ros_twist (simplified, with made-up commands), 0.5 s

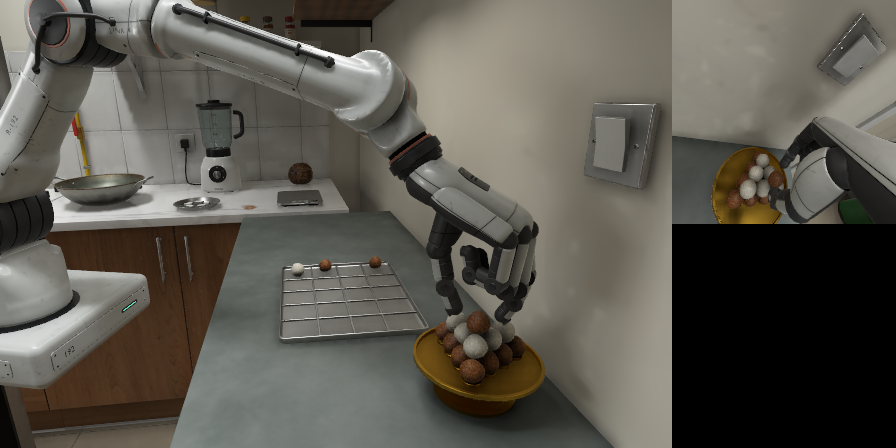R 823 -74 140, 1 0 -100, 97 -24 1, 22, tips 21 37 176, 22 96 178, 9 64 99, -14 57 89, -30 57 81. Base. Camera 727 -586 397, -16 94 -29, 99 16 -2

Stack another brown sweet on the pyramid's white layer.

twist: {linear: {x: -0.069, y: 0.171, z: 0.008}, angular: {x: 0.00, y: 0.01, z: -0.02}}
gripper: {position: 0.021}
thumb: {thumb_x: 0.000, thumb_y: 0.000, thumb_z: 0.000}
index: {index_x: 0.000, index_y: 0.002, index_z: 0.000}
middle: {middle_x: 0.001, middle_y: -0.002, middle_z: 0.008}
ring: {ring_x: 0.000, ring_y: 0.000, ring_z: 0.007}
little: {little_x: 0.000, little_y: -0.001, little_z: 0.002}
cmd_vel: {linear: {x: 0.000, y: 0.000}, angular: {z: 0.000}}
